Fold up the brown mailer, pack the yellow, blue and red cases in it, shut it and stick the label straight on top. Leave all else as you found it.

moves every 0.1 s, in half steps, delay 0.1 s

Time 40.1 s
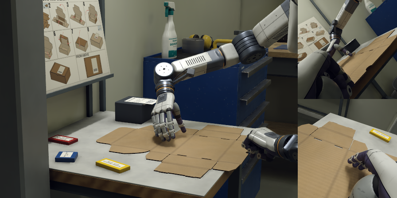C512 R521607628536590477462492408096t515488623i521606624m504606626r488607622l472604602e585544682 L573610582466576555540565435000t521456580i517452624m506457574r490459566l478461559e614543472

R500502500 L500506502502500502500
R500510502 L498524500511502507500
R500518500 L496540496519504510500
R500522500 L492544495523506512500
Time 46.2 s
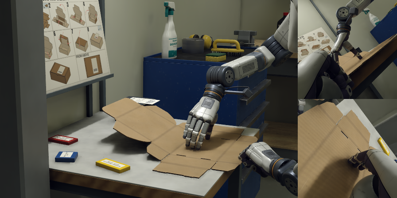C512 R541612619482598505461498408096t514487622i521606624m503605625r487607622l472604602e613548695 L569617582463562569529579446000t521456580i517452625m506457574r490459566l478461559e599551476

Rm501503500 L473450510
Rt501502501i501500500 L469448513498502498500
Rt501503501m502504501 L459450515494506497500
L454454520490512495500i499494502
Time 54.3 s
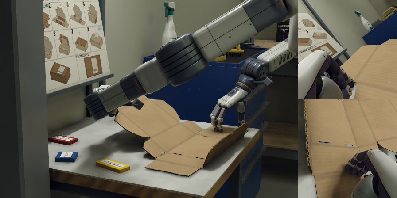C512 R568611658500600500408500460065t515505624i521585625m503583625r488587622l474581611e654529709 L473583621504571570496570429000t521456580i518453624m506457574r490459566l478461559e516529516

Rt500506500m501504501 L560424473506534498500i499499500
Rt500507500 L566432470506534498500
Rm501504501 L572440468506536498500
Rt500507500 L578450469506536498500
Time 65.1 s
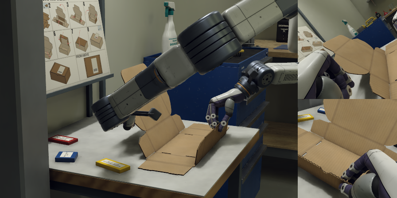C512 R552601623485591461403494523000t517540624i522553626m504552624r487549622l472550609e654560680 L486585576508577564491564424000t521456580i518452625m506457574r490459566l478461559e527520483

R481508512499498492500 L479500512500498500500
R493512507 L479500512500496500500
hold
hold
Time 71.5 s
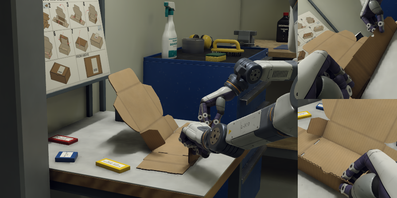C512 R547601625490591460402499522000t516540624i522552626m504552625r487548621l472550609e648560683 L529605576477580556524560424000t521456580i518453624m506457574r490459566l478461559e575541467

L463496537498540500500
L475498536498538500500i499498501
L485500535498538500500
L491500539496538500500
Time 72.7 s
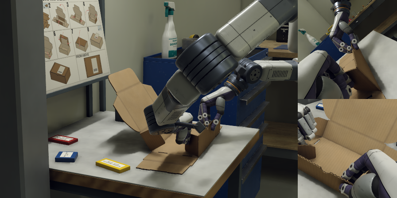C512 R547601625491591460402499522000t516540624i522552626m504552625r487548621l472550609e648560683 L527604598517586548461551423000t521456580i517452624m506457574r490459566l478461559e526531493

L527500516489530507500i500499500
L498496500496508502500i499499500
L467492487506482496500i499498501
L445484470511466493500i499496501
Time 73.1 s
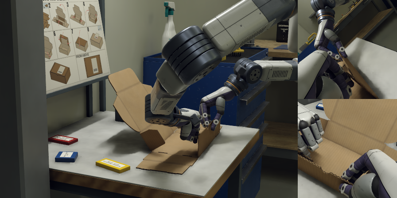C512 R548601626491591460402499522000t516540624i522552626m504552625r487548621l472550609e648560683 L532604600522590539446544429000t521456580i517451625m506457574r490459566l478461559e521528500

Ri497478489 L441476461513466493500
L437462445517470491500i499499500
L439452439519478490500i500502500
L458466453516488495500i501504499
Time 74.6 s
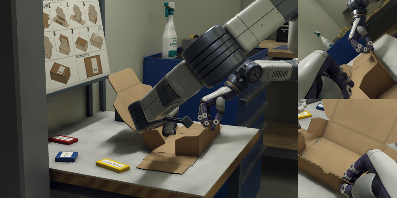C512 R547601625490591460402499521000t515540624i520552626m504552625r487549621l472550609e648560683 L516595588516581557469559425000t521456580i517452625m506457574r490459566l478461559e530527484

R502506502502500500500 L503504462504500496500
R502498502502500502500 L505508421505500492500
R500486502504500504500e502496506 L507510391507500489500
R500476500505500508500e502496506 L507508391509500489500
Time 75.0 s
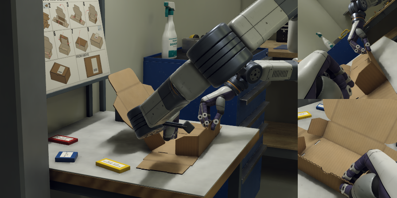C512 R548601626490591460402499521000t515540624i520552626m504552625r487549621l472550609e648560683 L516596579518579559471562427000t521456580i517452625m506457574r490459566l478461559e533526481

R500468500503500508500 L495512396511500489500
R500470500503500508500 L484520399511500491500
R498472500502500506500 L474530408512500495500
R498476500502500506500 L473544422512500495500
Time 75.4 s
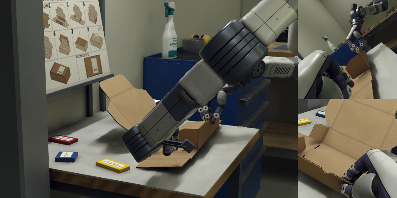C512 R547595626485591462403493521000t515540624i520552626m504552625r487549621l472550609e649559684 L515598559523573564475568431000t521456580i517452625m506457574r490459566l478461559e538524474

L482566453
R500494500 L495580488504502498500
L507562517502502500500
L513530533504502498500
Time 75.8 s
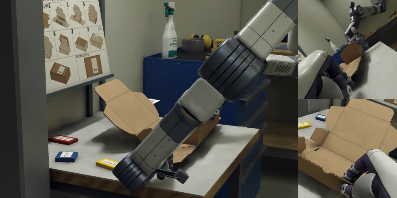C512 R547593626484591463403491521000t515540624i520552626m504552625r487549621l472550609e649559684 L513611552525569568477573435000t521456580i517452625m506457574r490459566l478461559e538535482

L513506535504500498500
L513498535504500498500
L508490525506500499500
R500502500 L503482516508500497500i500502499
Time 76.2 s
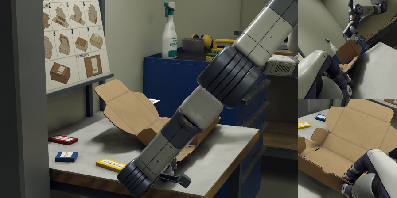C512 R547593626483591463403491521000t515540624i520552626m504552625r487549621l472550609e649559684 L515612557526567570478574437000t521456580i518453624m506457574r490459566l478461559e538536484

R500512500500500496500 L503476510508500497500
R500524500498500494500r502494497 L503474508i499499500
R500534498497500492500 L503474508504500500500
R500538498497500492500 L502474506504500500500
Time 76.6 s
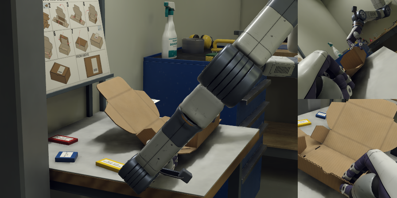C512 R547596626486591462402494521000t515540624i520552626m504552625r488549621l472550609e649559684 L516606560526563573478577441000t521456580i518454624m506457574r490459566l478461559e538535482

R500538498497500492500 L502474506504500498500i499496502
R500534500497500492500r500495497 L503474508
R502524500 L505462518504500498500
L510452529i500499500
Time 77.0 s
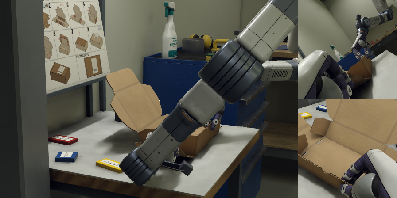C512 R547601625490591460402498521000t515539624i520552626m504552625r488549620l472550609e648560683 L516601561527561574479579442000t521456580i517451625m506457574r490459566l478461559e538532480

L522456542494500502500i500501500
L528470544484500505500i500499500
L523486532486500505500
Li500499500
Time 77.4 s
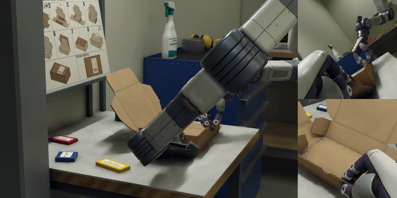C512 R547601625490591460402498521000t515539624i520552626m504552625r487549620l472550609e648560683 L520594568526566571478575438000t521456580i517452624m506457574r490459566l478461559e539528476

hold
Li499496501
Li499496501
Li500501499
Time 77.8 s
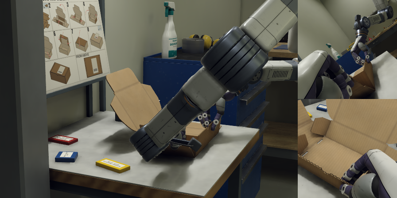C512 R547601625490591460402498521000t514539624i520552626m504552625r487549620l472550609e648560683 L521594569525567570477574437000t521456580i517451624m506457574r490459566l478461559e539527476

Li501504499
L498498500i501505498
Li501505499
Li500502499
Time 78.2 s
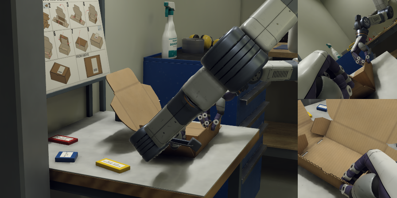C512 R547601625490591460402498521000t514539624i520552626m504552625r487549620l472550609e648560683 L521594569525567570477575437000t521456580i518455623m506457574r490459566l478461559e539527476

Li500502499
Li500502499
hold
Lt500500502i499491504m500500501
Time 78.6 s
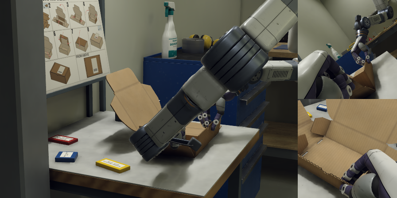C512 R547601625490591460402498521000t515539624i520552626m504552625r487549620l472550609e648560683 L521594568525567570477575437000t521456580i518459622m506457574r490459566l478461559e539527476

Lt499501515i497476507m499499512r500502505l500500501
Lt497517537i497459506m498489532r499500524l501503514
Lt495545541i503449500m498461546r497474550l499490539
Rt499528487r501496498 Lt495551528i502461498m498441538r497445551l495457547
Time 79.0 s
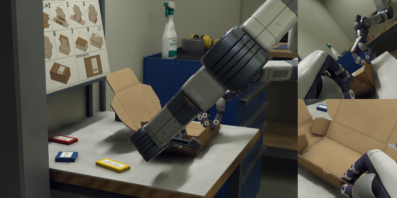C512 R547601625490591460402498521000t514539624i520552626m504552625r487549620l472550609e648560683 L521594568525567570477574437004t519462606i516432629m505453596r490462581l479464567e539527476

Lt497539509i504472496m499448519r498436530l493435529
Lt499520498i503482495m500475503l496445505
Li503486496m501490499l499477496
Li503489497r500493499l500491496
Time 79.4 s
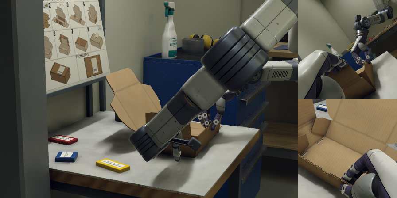C512 R547601625490591460402498521000t515539624i520552626m504552625r488549620l472550609e648560683 L521594569525567570477575437096t515510624i520397625m504397625r487396622l472400605e539527476

Li502491496l500495497
Rr501497499 L498500504t500491501i501504500m500507500r500505500l500504502
L500496522496500502500i499512502m500512500r500512500l500504502
L502490542492502503500i499514503m500512500l500504502
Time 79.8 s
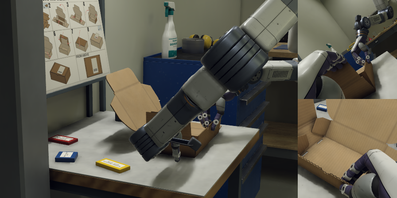C512 R547601625490591460402498521000t515539624i520552626m504552625r488549621l472550609e648560683 L521594570525567570477574437091t515505624i522397624m504401625r487400622l472402606e538527476

L503488556488504503500t500494500i499510501m500505500r500503499l500504502
L503490558488502503500r500504500
L507492558490502505500t500486501i500507501m500503500r500503500e479498518
L511496555490500505500t501476500i499512501m500508500e480498520
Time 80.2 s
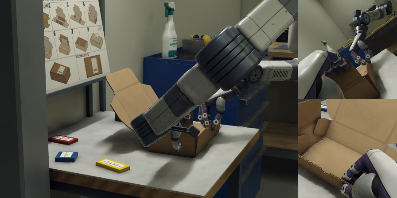C512 R547601625490591460402498521000t515539624i520552626m504552625r488549621l472550609e648560683 L522592580525572564474569432075t515497624i521408625m504407625r487407622l472406608e535527479

L509504555486500505500t500501500i500500501m500502500
L503514554478500506500i500496499m499499500
L496516550473498510500i500491499
L490514545471494510500i500492498
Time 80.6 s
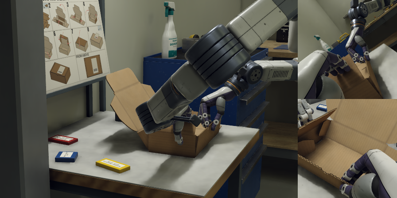C512 R547601625490591460402498521000t515539624i520552626m504552625r488549621l472550609e648560683 L523594590521581555471559424072t515496625i521410626m504410625r487408622l472406608e530526484

L496508528476484504500i500495499
L505504510484472497500i500499500m500498501
L512502497489464493500i500502501
L514504497493462493500m500498501
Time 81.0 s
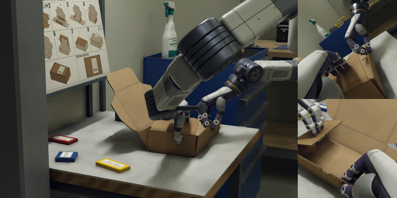C512 R547601625490591460402498521000t515539624i520552626m504552625r488549621l472550609e648560683 L523594593515587547480549415076t515498625i521406625m504409625r487408622l472406608e528523485

L512504497493462493500
L512504499493462491500
Rt500528487r500498499 L512502499491460491500
L514502499493462491500m499500500
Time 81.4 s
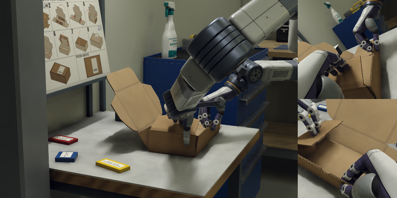C512 R548601625490591460402498521000t515539624i520552626m504552625r488549621l472550609e648560683 L526594592508588546505546411076t515498625i521408626m505407625r487408622l472406608e532523479

L512504501495462492500m499501500
L510506503497462492500m499501500
L509506507499460494500m500501500
L507506507501460494500
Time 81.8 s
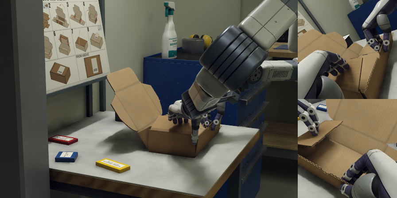C512 R548601625490591460402498521000t515539624i520552626m504552625r488549621l472550609e648560683 L528594593501589545530543415076t515498625i521408626m504407625r487408622l472406608e538526476

L507506507503462494500
L507506509501460494500
L507506509502460496500i499501500
L507506511502460496500e539548513
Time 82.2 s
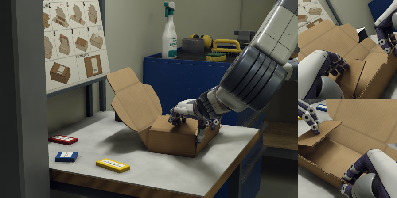C512 R548601625490591460402498521000t515539624i520552626m504552625r488549621l472550609e648560683 L529594594492588547553543427075t515498625i521408626m504408625r487408622l472406608e547535475

L499506512506464498500
L491508515506468501500
L491508509504478502500
hold
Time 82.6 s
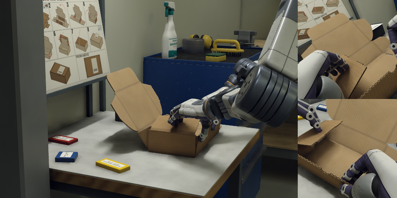C512 R547601625490591460402498521000t515539624i520552626m504552625r488549621l472550609e648560683 L529595597481586547569546444077t515500624i520408625m504408625r487408622l472406608e557546479

Lt499497500
hold
hold
R498502500500500500500 Lt499496501
Li501501500
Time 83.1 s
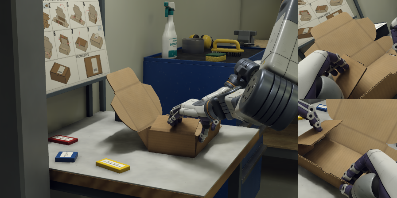C512 R547601625490591460402498521000t515539624i520552626m504552625r488549621l472550609e648560683 L529595597481586547569546445077t515500624i520408625m504408625r487408622l472406608e557547479

R498502500 Lt499495501
Rt501528487m500498499r500499500
Lt500496500
R500500500
Li500503500
Lm500501500
Lt499497500i500504500
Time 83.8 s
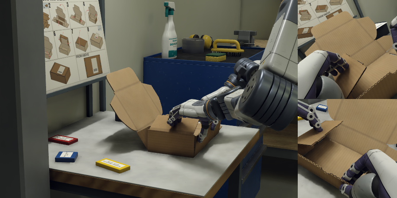C512 R547601625489591460402498522000t515539624i521552626m504552625r487550621l472550609e648560683 L528595597481586547569546445076t515498624i521407625m504408625r487408622l472406608e557547479

Rt500523490i499481491
Rt500509497i500493497m500499500r500499500
Rt500499500i500501500m500501500r500501500l500501500
Rt500497500i499503500m500503500r500503500l500503500 Li500504501
Rt500495500i500505500m500505500r500503499l500505500
Rt500485500i500514500m500515500r500519501l499518501
Ri500517499m500515500r500516501l500519500
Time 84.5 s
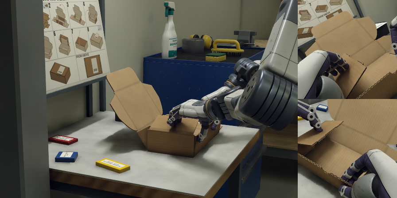C512 R547601625490591460402498521006t515535624i520557626m504556625r487553621l472554609e648560683 L528595597481586547569546445075t515498624i521408625m504408625r487408622l472406608e557547479

Rt500490500i500512499r501512500
Rt500497500r500506500l501507499 Li500504501
Ri501500500
R498496500t500498500i501502501m500503501r500505500l500504500
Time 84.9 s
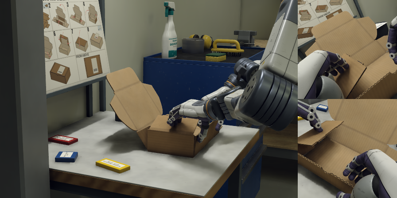C512 R547601625490591460402498521032t515523625i520571625m504570625r488569622l472572609e648560683 L528595597481586547569546445075t515498624i521408626m504408625r487408622l472406608e557547479

R502466500499498494500 Li500505500
R504432504499492492500i500502500m500502500
R496414524502486496500r500501500
R484420550504482502500 Lt500498500
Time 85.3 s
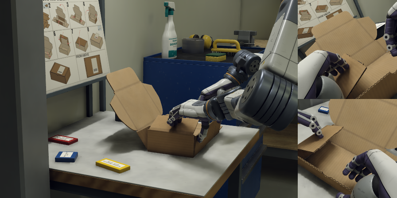C512 R548593626494591460402501518036t515522624i521572626m504572625r488573621l472575609e645558685 L528595597481586547569546445074t515498624i521408625m504408625r487408622l472406608e557547479

R474428574506480505500
R467434587507478509500
R466438593507476511500
R466440593505478510500
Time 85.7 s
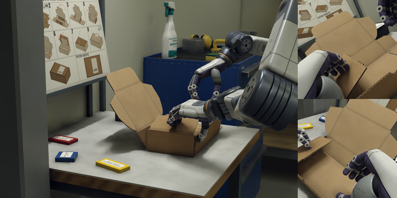C512 R542578642495593463400495502036t515522624i521573625m504572625r488573621l472575609e640544702 L528595597481586547569546445074t515498624i521409625m504408625r487408622l472406608e557547479

R464452579498488502500
R461466565492500495500
R458482552483510485500 Li500504500
R456490544478518478500
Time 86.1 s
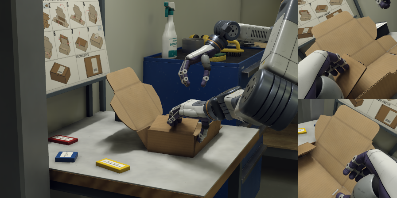C512 R535570656498591459400497500036t515522624i521573625m504572625r488573621l472575609e636535709 L528595597481586547569546445074t515498624i521409625m504408625r487408622l472406608e557547479

R455496540474522474500
R455496538476522476500 Li499503500
R457496540476522476500
R457496538476522476500
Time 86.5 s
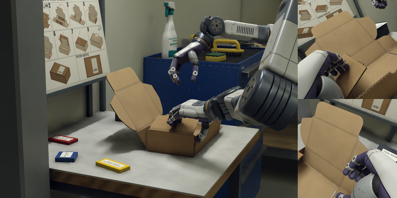C512 R528569662505584446401513511036t515522624i521573625m504572625r488573621l472575609e630536708 L528595597481586547569546445074t515498624i521409625m504408625r487408622l472406608e557547479

R457496538476522474500 Lt500499500i500503501
R457496538476522476500
R457496540476522476500
R459498540476522476500
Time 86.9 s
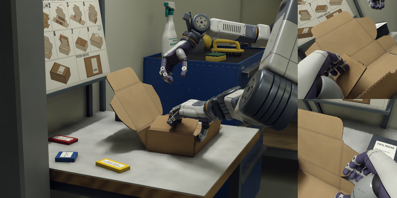C512 R520568669509573432408532522036t515522624i521573625m504572625r488573621l472575609e621537707 L528595597481586547569546445074t515498624i521409626m504408625r487408622l472406608e557547479

R457496538476522476500
R457498538476522476500
R455504536478520478500
R451514534480518480500
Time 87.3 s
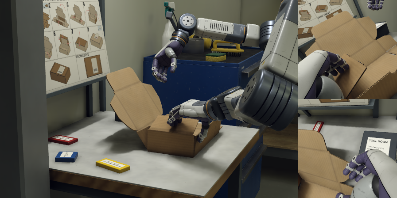C512 R511567677509557418419552528036t515522624i521573625m504572625r488573621l472575609e609536704 L528595597481586547569546445074t515498624i521409626m504408625r487408622l472406608e557547479

R438536527489512487500 Lt500499501
R427556520 Li501502500
R445548509
R474524502500500500500
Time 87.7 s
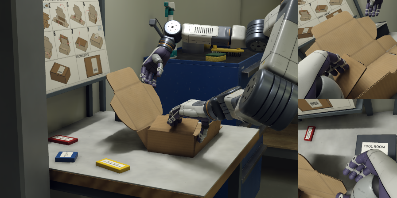C512 R499574681508552415424559528036t515522624i521573625m504572625r488573621l472575609e598535699 L528595597481586547569546445074t515498625i521409626m504408625r487408622l472406608e557547479

R496506500 L500502502m500501500r500506500l500505502
Lt500493500i499504500m500502500
Lt500487500i499507501m500504500
R502504496 Lt500487500
